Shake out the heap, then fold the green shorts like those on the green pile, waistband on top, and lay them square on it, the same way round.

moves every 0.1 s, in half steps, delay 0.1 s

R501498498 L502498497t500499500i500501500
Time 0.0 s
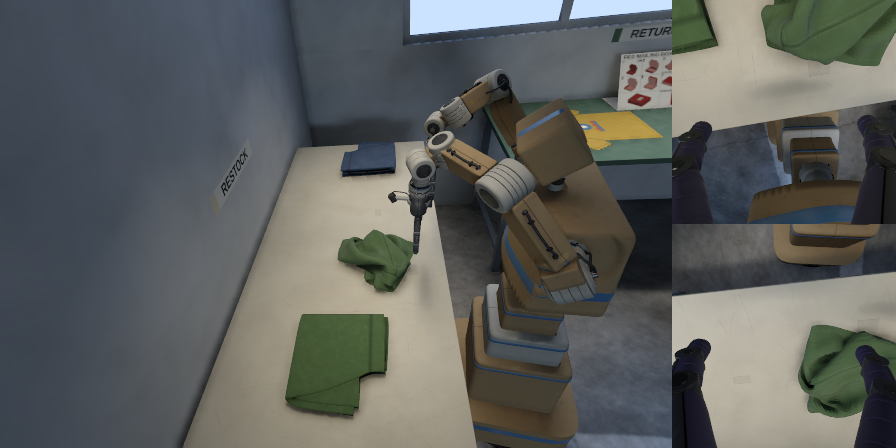C539 R565693531500600500475500403126t500426646i500574647e616619557 L539688463500600500525500597126t500575646i500426647e577620418

L501500498500498500500t500488500i500512500
L500502497500494500500
L495504496500486500500t500490500i500511500
L489508494500478500500t500493500i500511500
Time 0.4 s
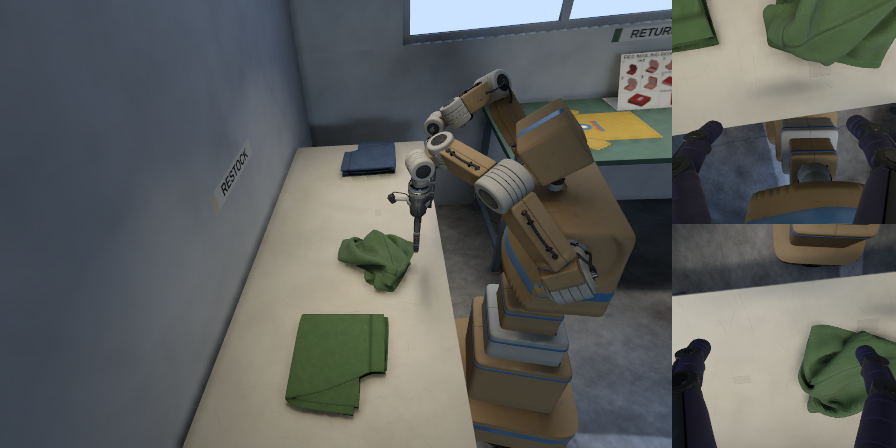C539 R565693531500600500475500403126t500426646i500574647e616619557 L539688463500600500522500598110t500563646i500437647e577620419

L485514493500470500500t500494500i500511500e489508501
L481516492502466501500t500495500i500511500e484510500
L481516492502462501500t500494500i500504500
L481518492500462500500t500493500i500504500
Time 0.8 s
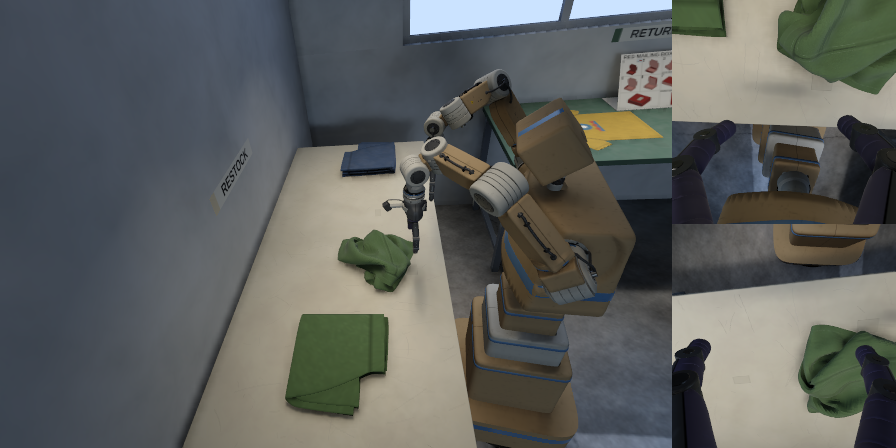C539 R565693531500600500475500403126t500426646i500574647e616619557 L535691462500600500499500600090t500556646i500450647e574622418

L482518491500462500500t500499500i500501500e488510506
L481518492499462502500t500495500i500516499e489512504
L481516492500462503500t500498500i500501500e482518506
L481516492502464501500t500497500e479518507
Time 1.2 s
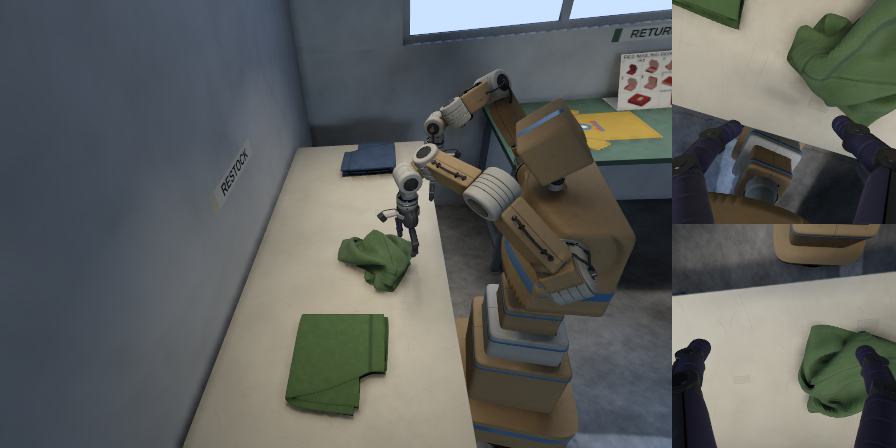C539 R565693531500600500475500403126t500426646i500574647e616619557 L530696460500600500470500596076t500550647i500458647e571625419

L482516491500464500500i500494500e485514506
L481516492500462500500e487514507
R504498498 L482518494500462500500e484520508
L481516492500464500500
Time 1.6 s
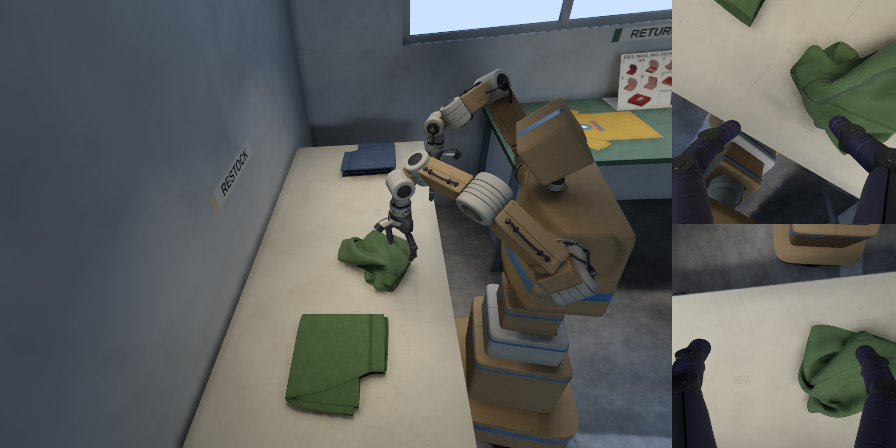C539 R565693531500600500475500403126t500426646i500574647e616619557 L525700459500600500444500583080t500549647i500453647e567628419

L482516491500464500500
L481516492500464503500
L481516492500462503500e489516507
L481518492500462500500
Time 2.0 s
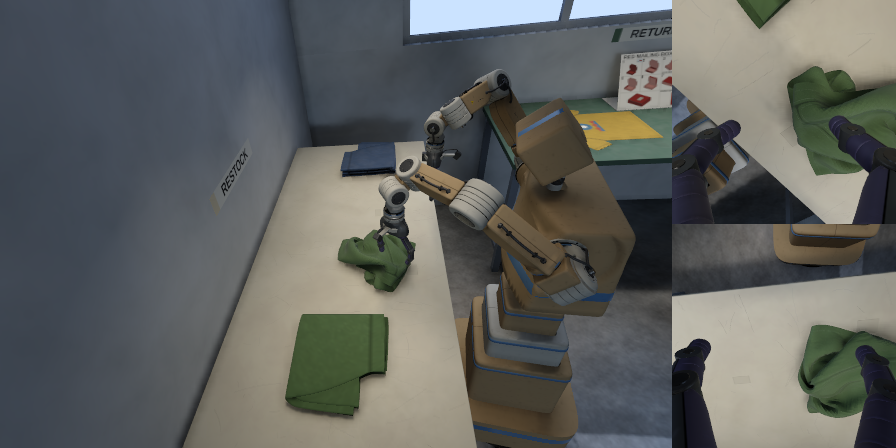C539 R565693531500600500475500403126t500426646i500574647e616619557 L520704458500600500424500564080t500549647i500453647e564632420

L483516492500464500500
L481516492500462500500
L483516492500466500500
L485514493499470502500e491516508
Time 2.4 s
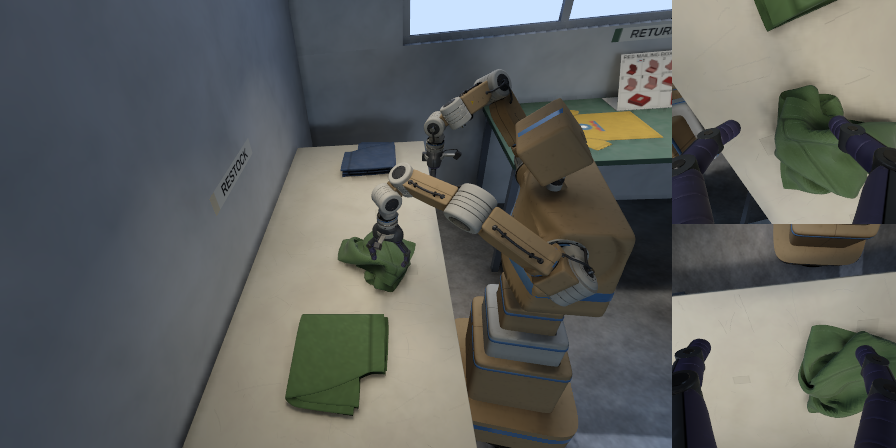C539 R565693531500600500475500403126t500426646i500574647e616619557 L516708456501600500409501540080t500549647i500453647e561636422

L489510494500476503500e494508508
L495506496502484501500
L500504497500492500500
hold
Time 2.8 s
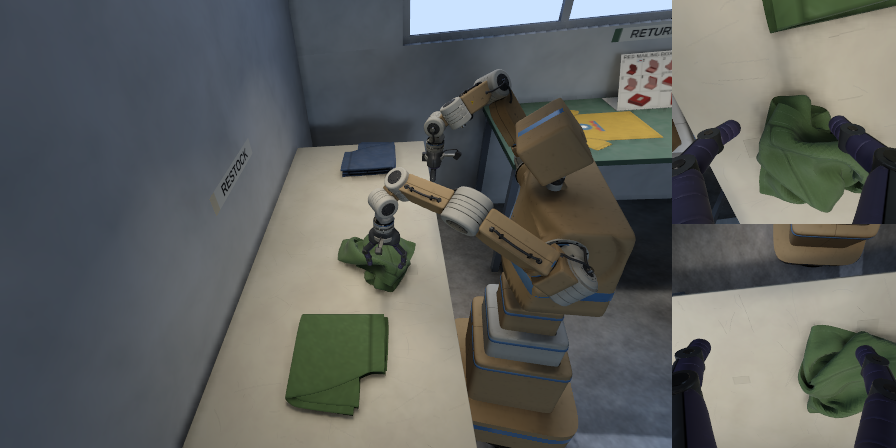C539 R565693531500600500475500403126t500426646i500574647e616619557 L513710456500600500403500526080t500549647i500453647e560638422

hold
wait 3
L505496497
hold
L505496497
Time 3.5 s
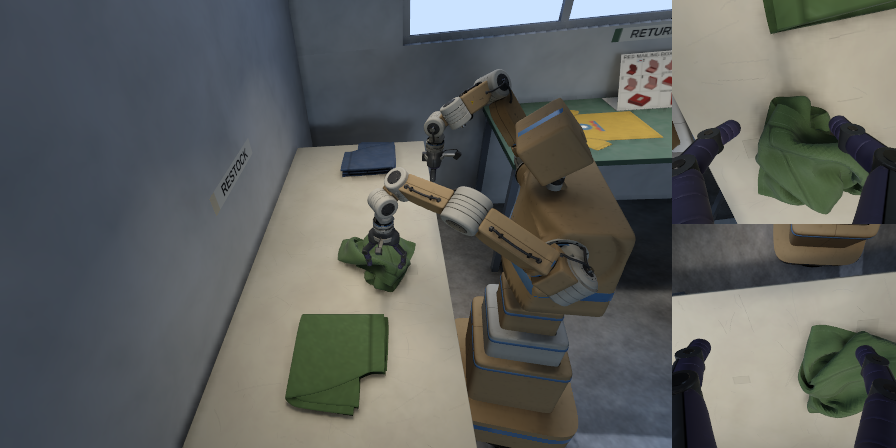C539 R565693531500600500475500403126t500426646i500574647e616619557 L513710456500600499403500525080t500549647i500453647e560638422

hold
hold
hold
L505508504t500497500i500504500
L504520511t500490499i500514499
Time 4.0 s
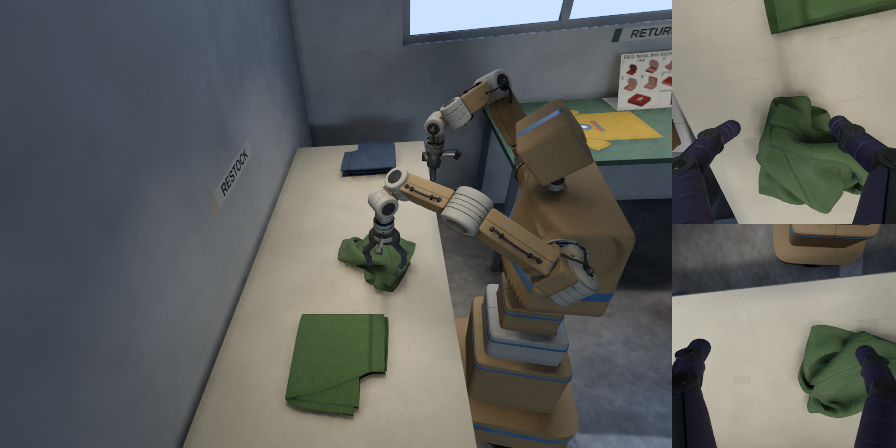C539 R565693531500600500475500403126t500426646i500574647e616619557 L513710456500600499403500525080t500549647i500453647e560638422

L502540520t500495500i500507500
L505554527t500501500i500497500
L505564527502500501500
L504568524
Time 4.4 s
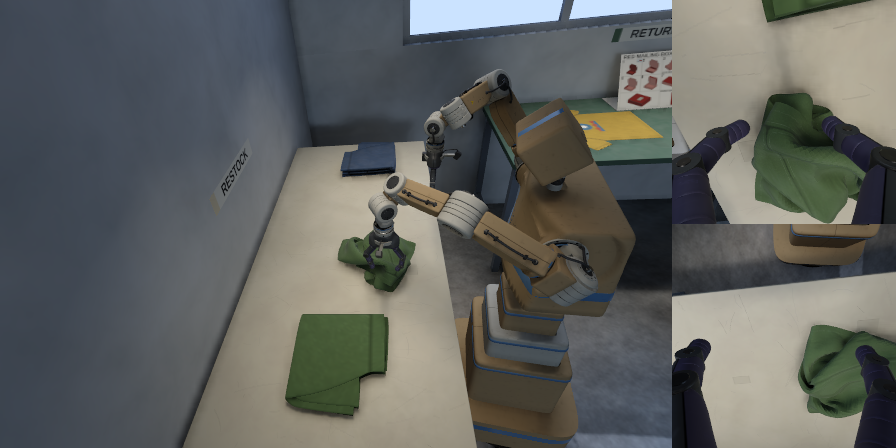C539 R565693531500600500475500403126t500426646i500574647e616619557 L514718460500600499403500525067t500543646i500460647e558643424

L502568517
L503570512
L504570508
L503564505
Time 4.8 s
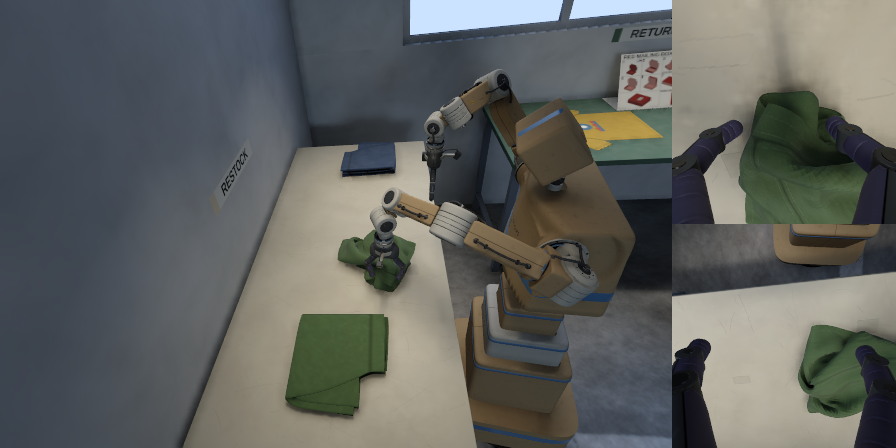C539 R565693531500600500475500403126t500426646i500574647e616619557 L514734464500600500403500525075t500546646i500455647e554652426

L503546502
L503528500
L502512497
hold
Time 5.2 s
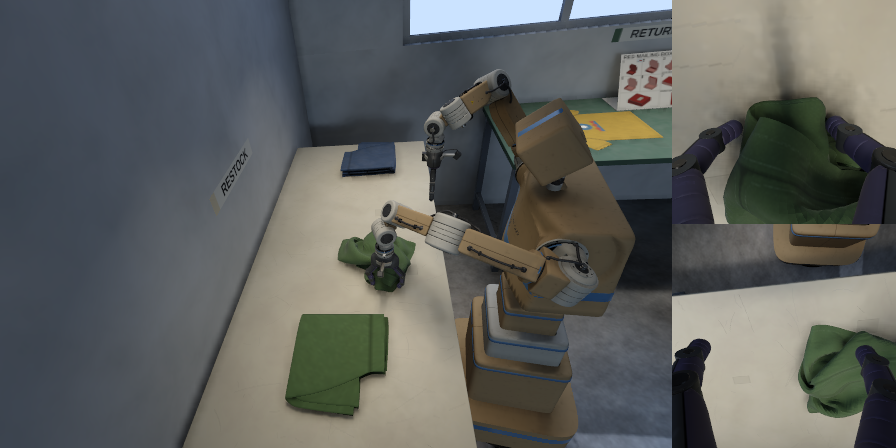C539 R565693531500600500475500403126t500426646i500574647e616619557 L514745465500600500403500525075t500546646i500455647e552658426

hold
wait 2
L504498498t500495500i500505500
hold
Li500505500
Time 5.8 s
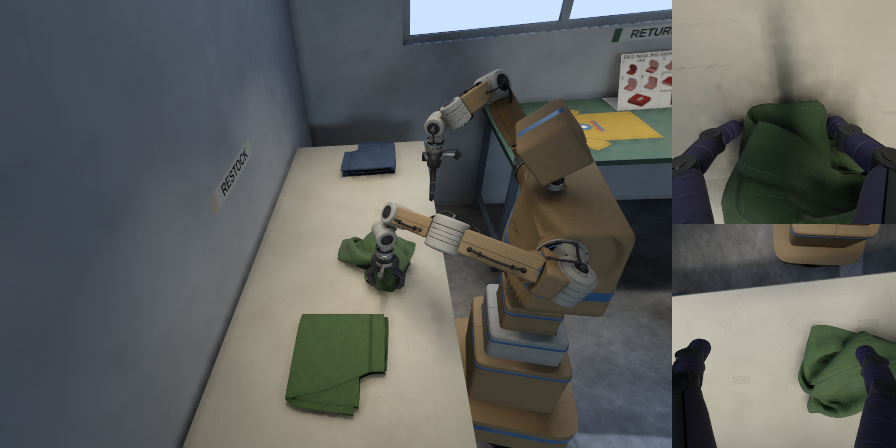C539 R565693531500600500475500403126t500426646i500574647e616619557 L514746465500600500403500525073t500545646i500455647e551659426

Lt500496500i500505500
Lt500495500i500505500
Li500505500
Lt500495500i500505500
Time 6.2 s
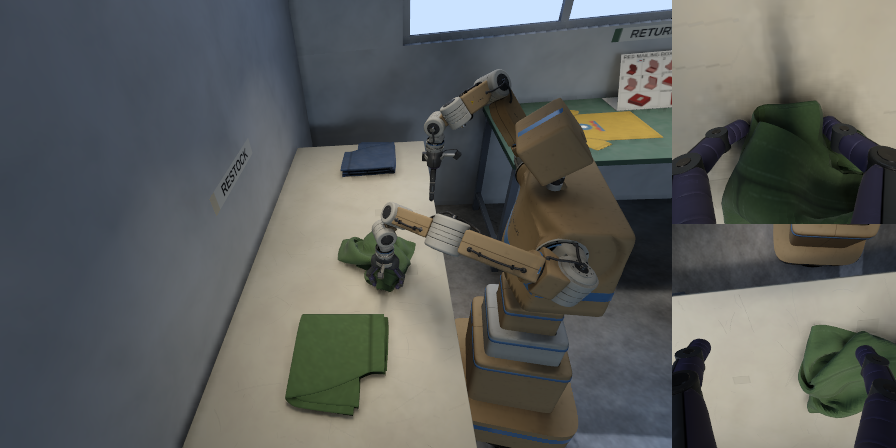C539 R565693531500600500475500403126t500426646i500574647e616619557 L514746465500600500403500525061t500539646i500461647e551659426

Lt500495500i500505500
Lt500495500i500505500
Lt500494500i500505500
Lt500494500i500505500
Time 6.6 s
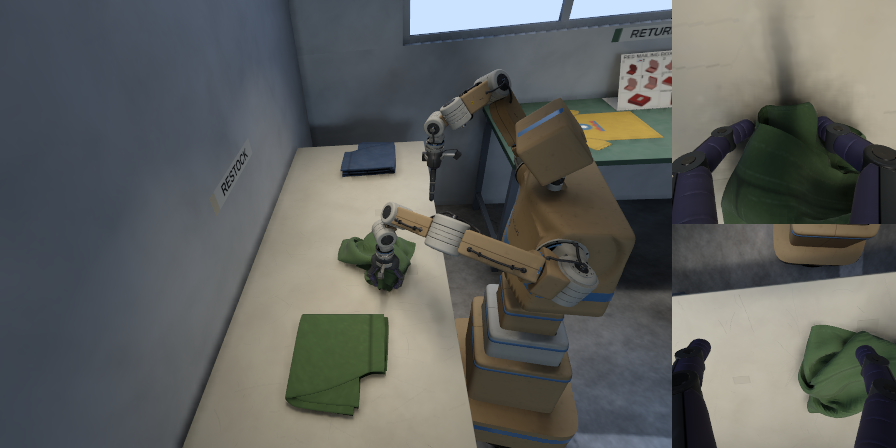C539 R565693531500600500475500403126t500426646i500574647e616619557 L514746465500600500403500525051t500534646i500466647e551659426

Lt500494500i500505500
Lt500494500i500505500
Lt500494500i500505500
Lt500494500i500505500
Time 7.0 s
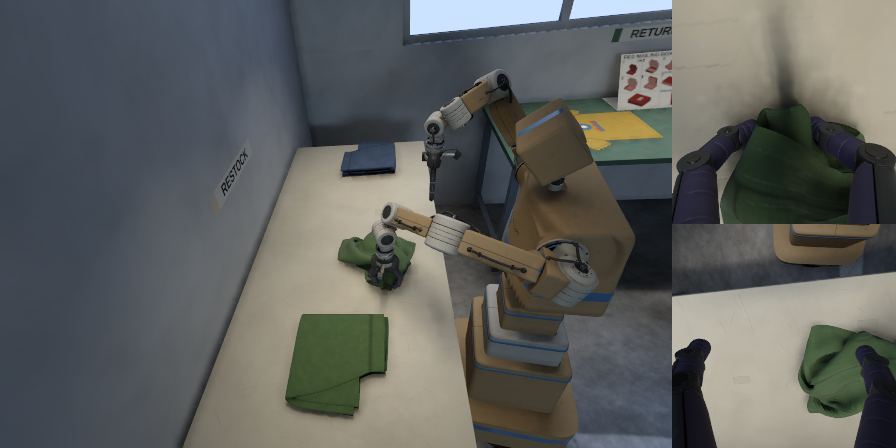C539 R565693531500600500475500403126t500426646i500574647e616619557 L514746465500600500403500525039t500527647i500471647e551659426

Lt500493500i500506500
Lt500493500i500506500
Lt500493499i500506499
Lt500493499i500506499
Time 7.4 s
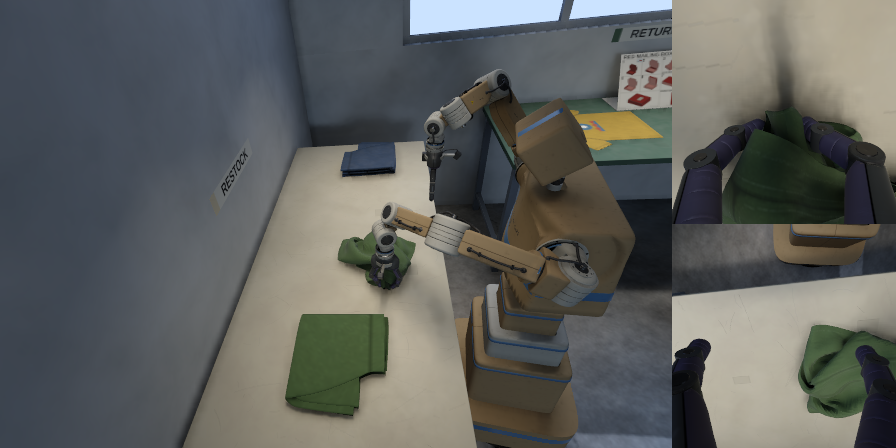C539 R565693531500600500475500403126t500426646i500574647e616619557 L514746465500600500403500525025t500519647i500477647e551659426

Lt500493500i500506500
hold
Lt500494500i500505500
Lt500493499i500506499
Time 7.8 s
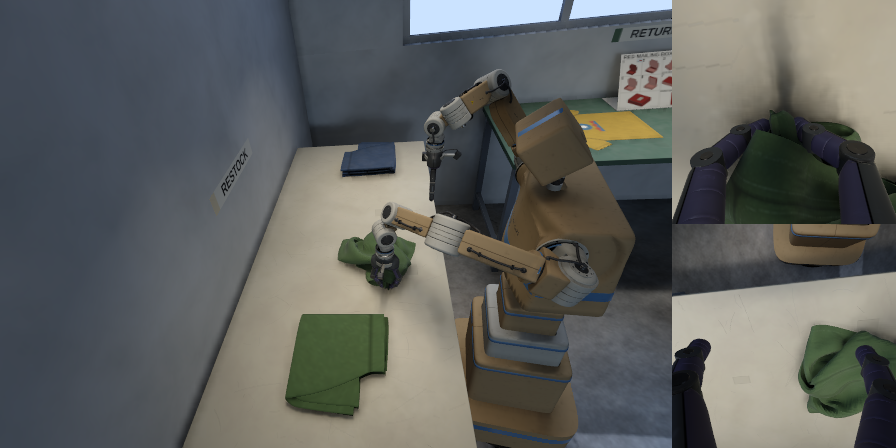C539 R565693531500600500475500403126t500426646i500574647e616619557 L514746465500600500403500525014t500512647i500482647e551659426

Lt500493499i500507499
Lt500493499i500507499
Lt500493499i500507499
Lt500497499i500508499
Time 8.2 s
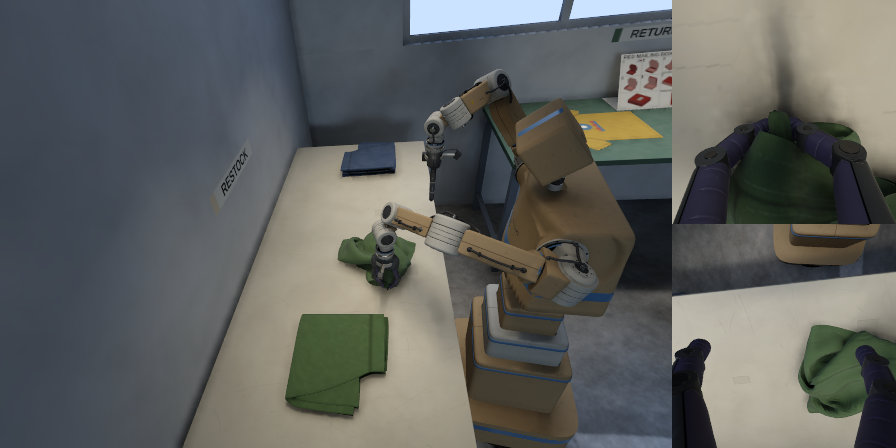C539 R565693531500600500475500403126t500426646i500574647e616619557 L514746465500600500403500525006t500507647i500485648e551659426

Lt500487493i500520491
Lt500475485i500536479
Lt500467478i500546467
Li500545468
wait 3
L501488498
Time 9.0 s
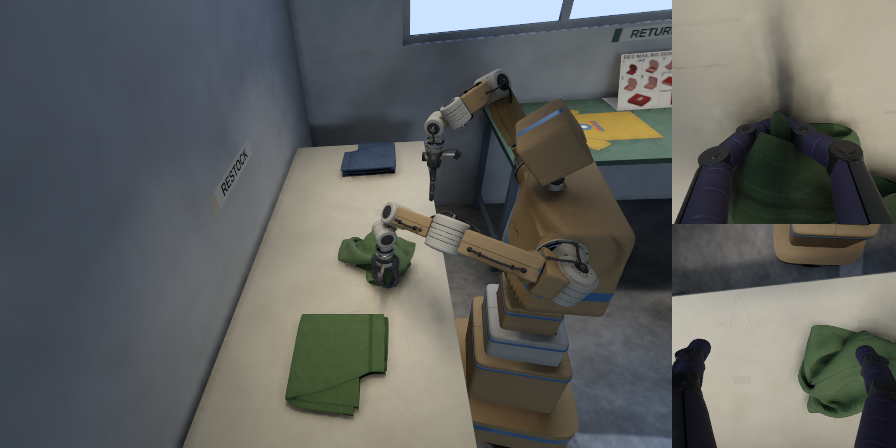C539 R565693531500600500475500403126t500426646i500574647e616619557 L514746465500600500403500525001t500504646i500487647e551659426

L501476498
L503456500501502498500
L503438502501504498500
L505424504499508502500
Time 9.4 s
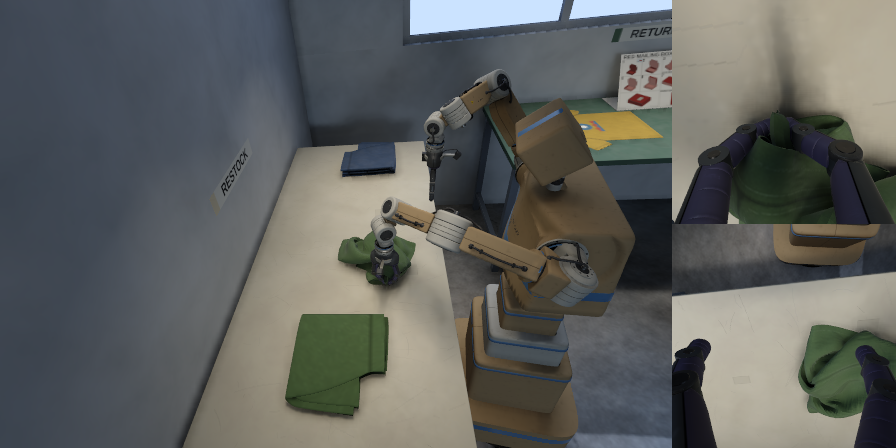C539 R565693531500600500475500403126t500426646i500574647e616619557 L514739466500600500404500526001t500504646i500487647e552656426

L505422507496512502500
L504420508496520502500
L504426511495524503500
L505448507495520503500
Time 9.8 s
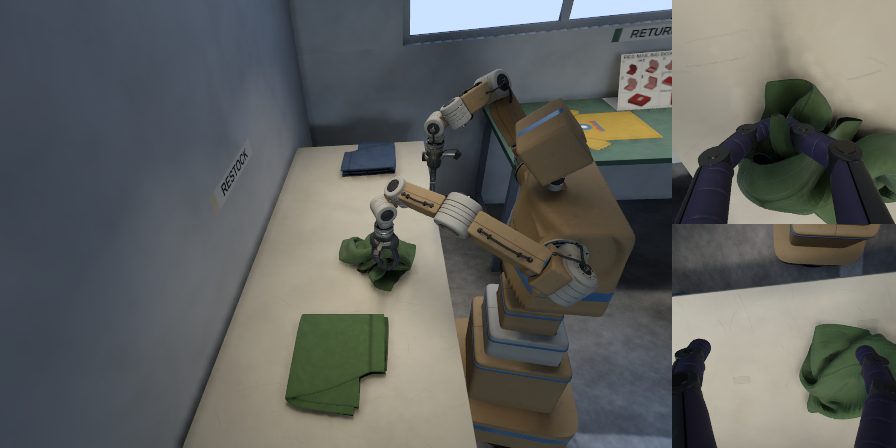C539 R565693531500600500475500403126t500426646i500574647e616619557 L514723468499600498407500537001t500504646i500487647e558648431

L504478501
L502494497
hold
hold
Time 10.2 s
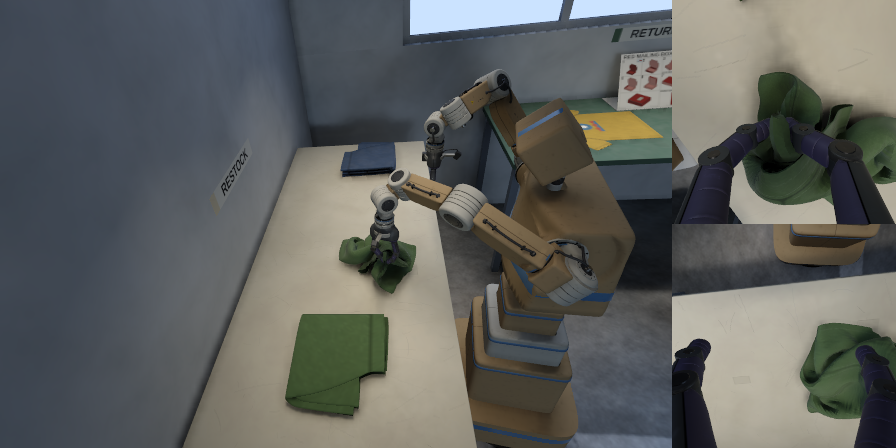C539 R565693531500600500475500403126t500426646i500574647e616619557 L514718469497600496410499543001t500504646i500487647e562645435

hold
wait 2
L504492498503502500500
L504484498508506499500
L507470498514512498500
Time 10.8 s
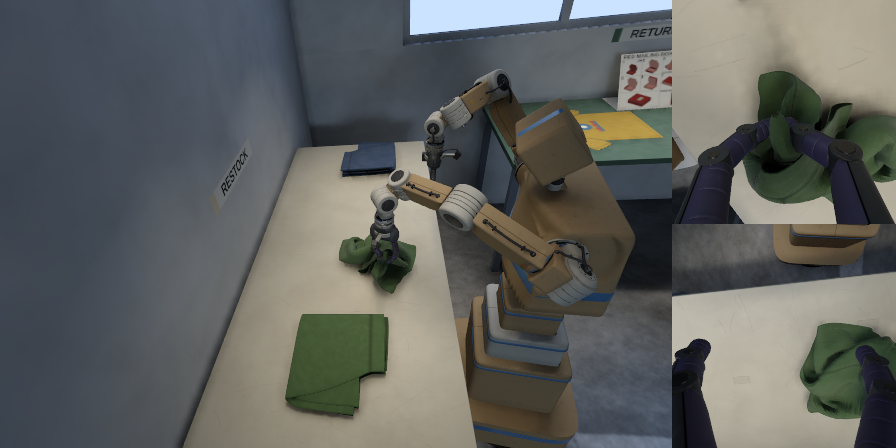C539 R565693531500600500475500403126t500426646i500574647e616619557 L514718469498600497410499544001t500504646i500487647e562645435

L508458496519516495500
L507448498525520494500
L508442499527522495500
L507440501527522495500
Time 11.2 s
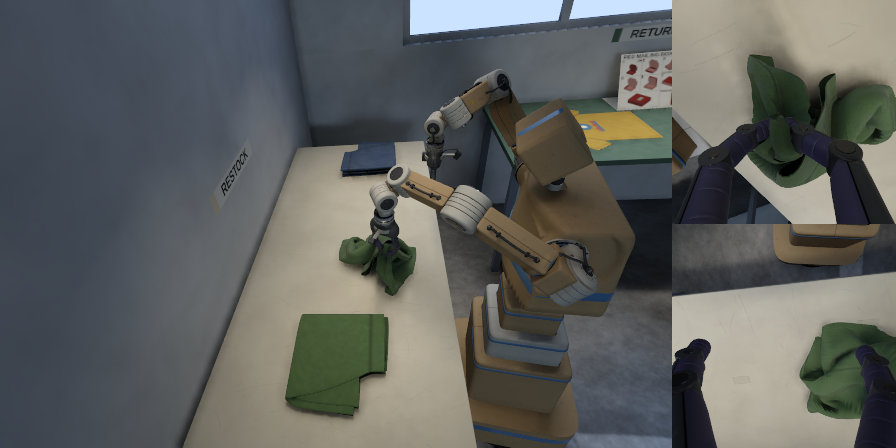C539 R565693531500600500475500403126t500426646i500574647e616619557 L515709470501599513416494554000t500504646i500487647e560639425

L508440503522524497500
L508438506513526510500
L508438509504526521500
L509436512501526524500
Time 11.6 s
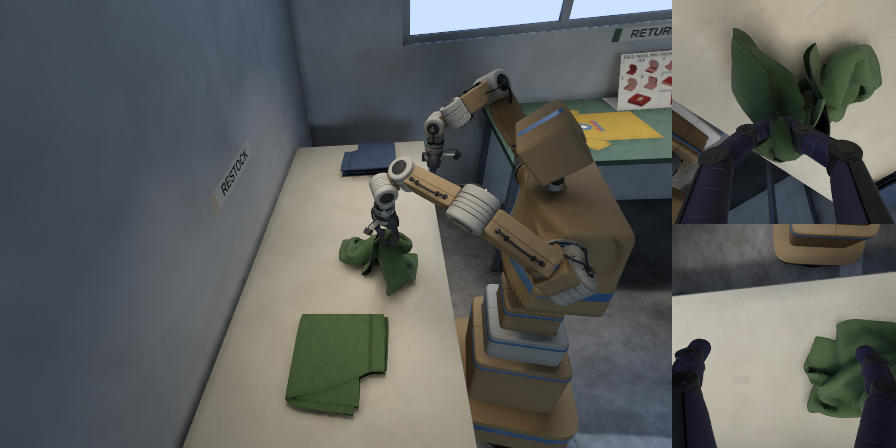C539 R565693531500600500475500403126t500426646i500574647e616619557 L516696471501597525428484568001t500504646i500487647e562633417

L510436510500526526500
L507436511500526526500
L507434511500524526500
L507436511500524526500
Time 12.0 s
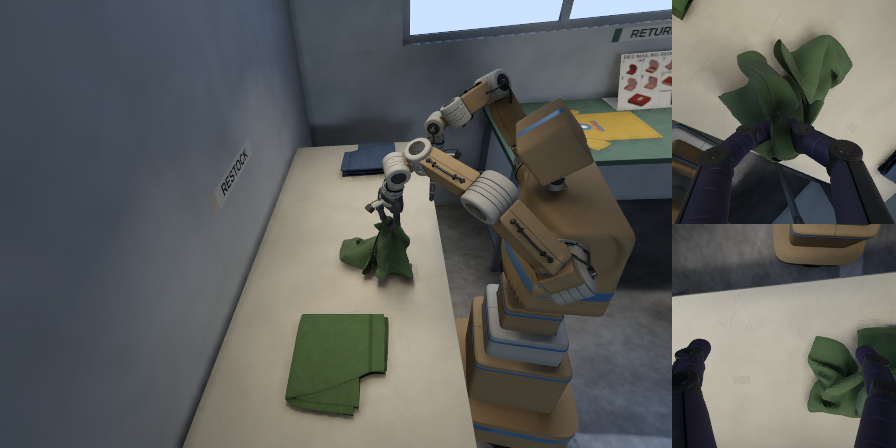C539 R565693531500600500475500403126t500426646i500574647e616619557 L517682474488596525447472580001t500504646i500487647e569625417

L510434510502526527500
L510434510500526526500
L508434509499526527500
L507436508499524527500
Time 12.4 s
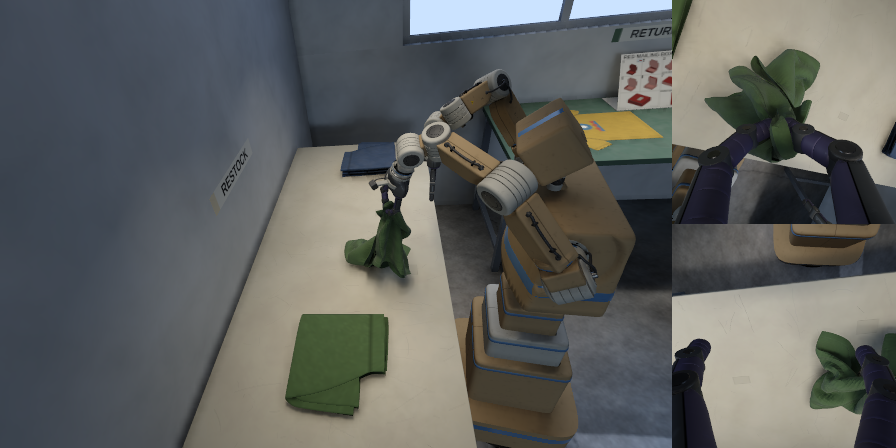C539 R565693531500600500475500403126t500426646i500574647e616619557 L518669477474592529470464588001t500504646i500487647e577619415

L507438508498520529500e522488502
L507438508497518530500e519492505
L504438508497518530500e522490504
L504436508495518532500e519490505
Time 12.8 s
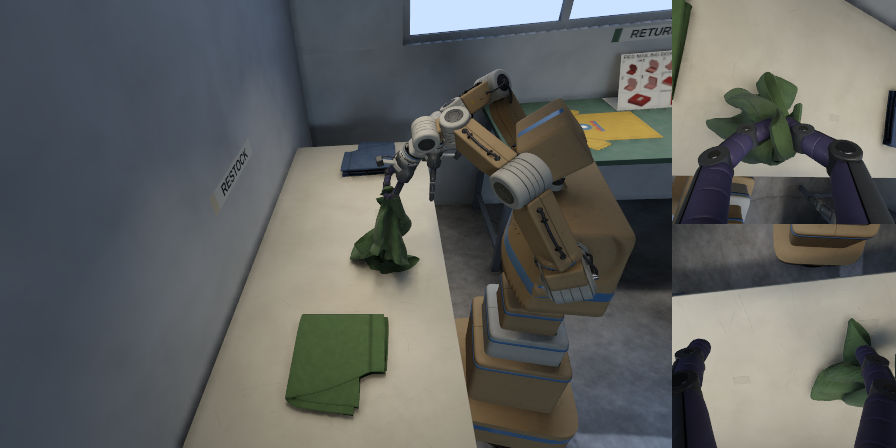C539 R565693531500600500475500403126t500426646i500574647e616619557 L518655479459585532492462592001t500504646i500487647e583615415

L505438507495516532500e515492504
L502436507495518532500e516494502
L501438506495518532500e514494501
L501438506495516532500e514492495
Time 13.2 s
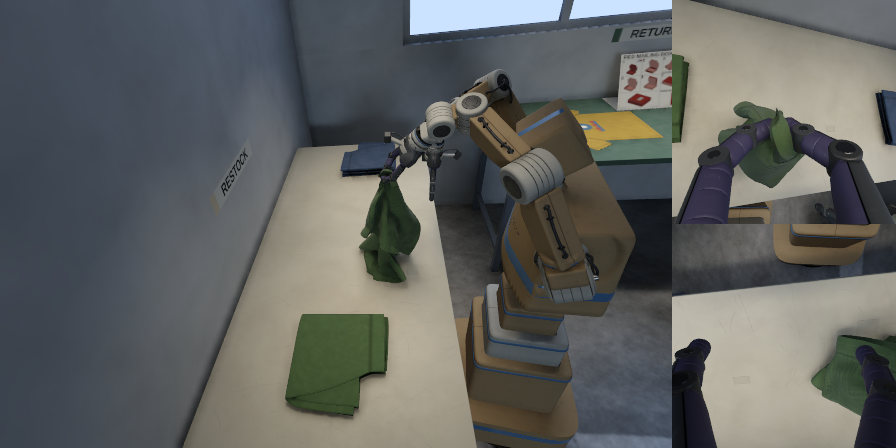C539 R565693531500600500475500403126t500426646i500574647e616619557 L518642481444575535513466593000t500504646i500487647e588613415

L501436506495516532500e513492493
L499436507495518532500e509494492
L497438508495518532500e505496491
L497438508497516533500e503496490
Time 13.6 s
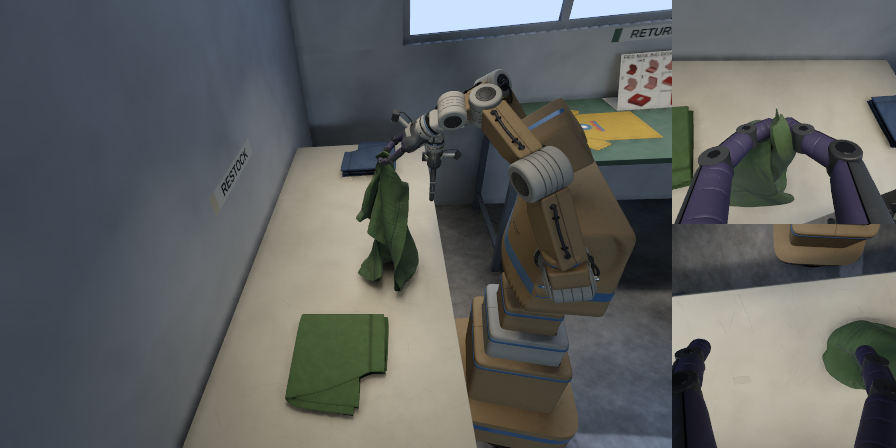C539 R565693531500600500475500403126t500426646i500574647e616619557 L517629483433562540532475591000t500504646i500487647e591611413

L498438506497516533500e499498489
L496438505495518532500
L495440503495518532500
L495444503495516529500
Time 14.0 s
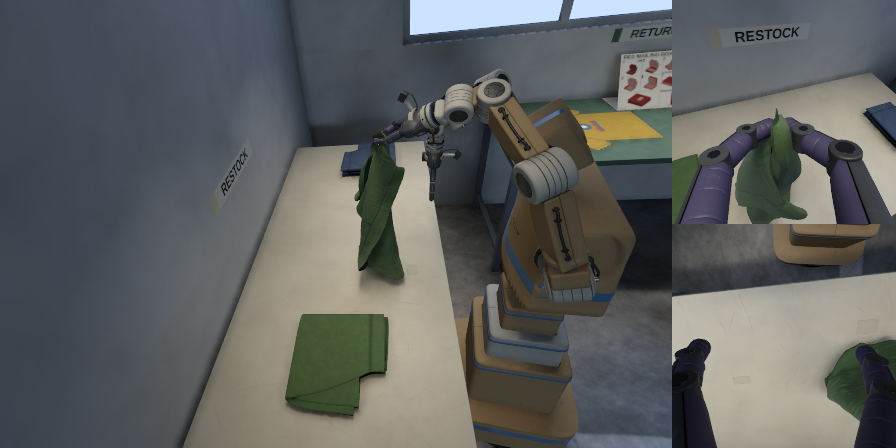C539 R565693531500600500475500403126t500426646i500574647e616619557 L515615485425547548548488587000t500504646i500487647e592611410

L498450503496512525500e489502491
L499466502498508519500e485504493
L499478502499506512500
L500488500501504506500
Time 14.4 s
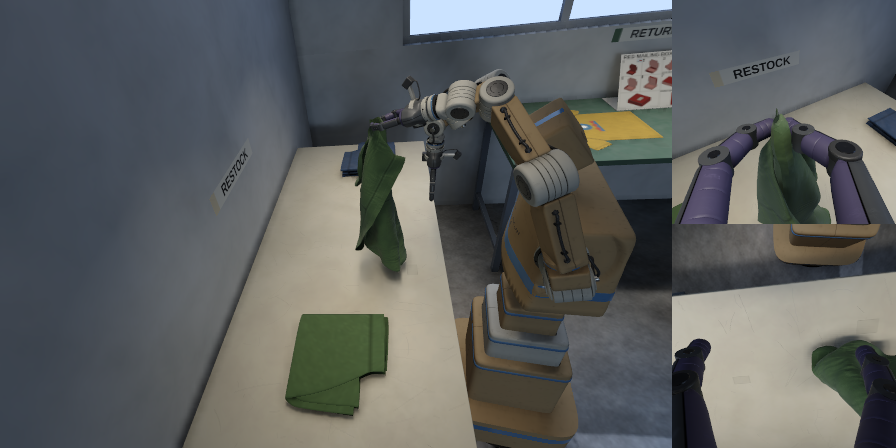C539 R565693531500600500475500403126t500426646i500574647e616619557 L514607486423536553556499583000t500504646i500487647e591610408

hold
hold
hold
hold
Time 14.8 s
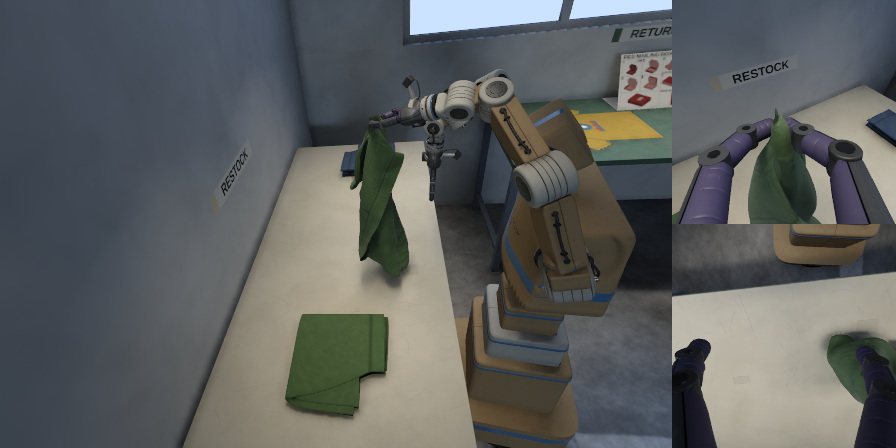C539 R565693531500600500475500403126t500426646i500574647e616619557 L514606486423534554557500582000t500504646i500487647e591610407

hold
hold
hold
hold
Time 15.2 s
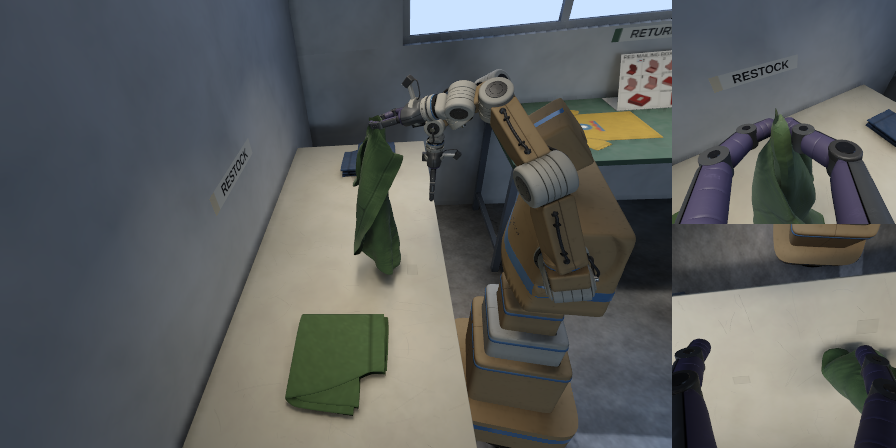C539 R565693531500600500475500403126t500426646i500574647e616619557 L514606486423534554557500582000t500504646i500487647e591611407

hold
hold
hold
hold
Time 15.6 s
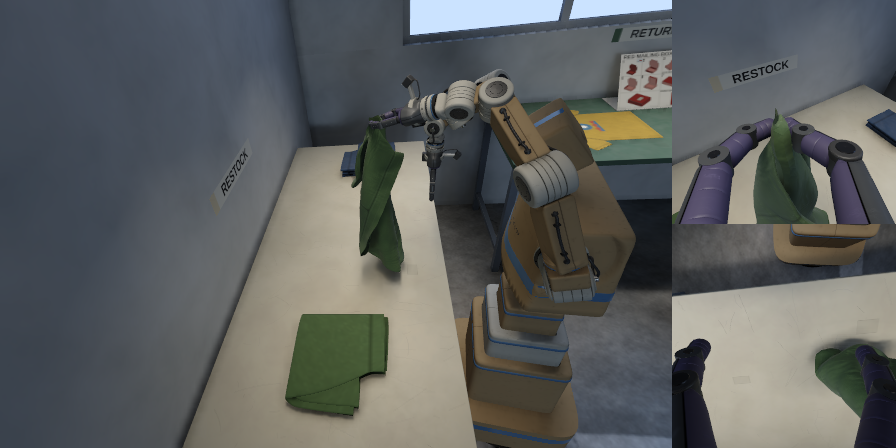C539 R565693531500600500475500403126t500426646i500574647e616619557 L514606486423534554557500582000t500504646i500487647e591611407

hold
hold
hold
hold
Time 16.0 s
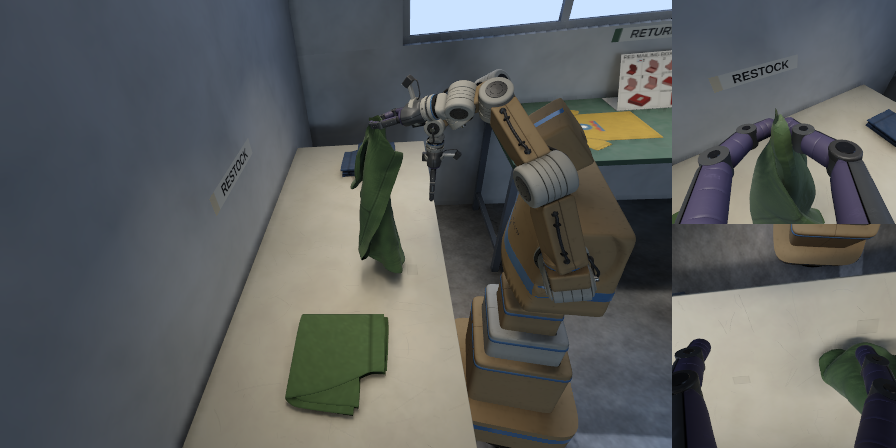C539 R565693531500600500475500403126t500426646i500574647e616619557 L514606486423534554557500582000t500504646i500487647e591611407

hold
hold
hold
hold
